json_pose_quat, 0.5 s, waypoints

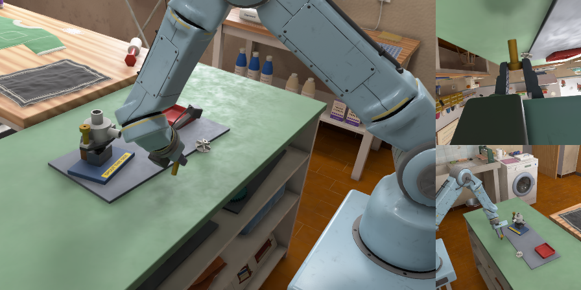R 527 27 70, -1 -63 -77, 100 0 -1, 21. Base. Camera 72 658 586, 43 -74 -52, -84 -54 9
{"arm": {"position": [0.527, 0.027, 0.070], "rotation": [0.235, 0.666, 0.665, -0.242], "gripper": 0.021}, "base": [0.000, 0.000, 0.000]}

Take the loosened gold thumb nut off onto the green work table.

{"arm": {"position": [0.528, 0.030, 0.047], "rotation": [0.333, 0.625, 0.620, -0.338], "gripper": 0.000}}
